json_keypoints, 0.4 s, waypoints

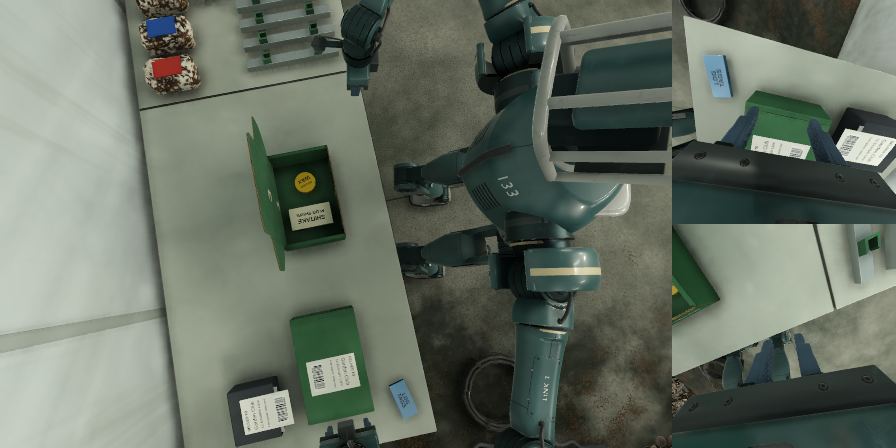R 380 -245 962, 0 0 -100, -1 -100 0, 30. L 410 542 950, 0 0 -100, 98 19 0, 69. Base. Camera 434 222 1822, 0 -14 -99, -100 2 0
{"right": {"points": [379.5, -245.0, 1082.5, 379.8, -219.8, 962.5, 379.6, -269.9, 962.5]}, "left": {"points": [410.9, 541.6, 1069.8, 454.0, 550.3, 949.6, 366.9, 533.2, 949.9]}, "base": [0.0, 0.0, 0.000]}

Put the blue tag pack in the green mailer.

{"right": {"points": [379.2, -245.2, 1082.5, 379.6, -219.9, 962.5, 379.4, -270.0, 962.4]}, "left": {"points": [411.0, 541.4, 1069.9, 454.1, 550.2, 949.7, 366.9, 533.1, 950.1]}, "base": [-20.3, -56.5, 0.118]}
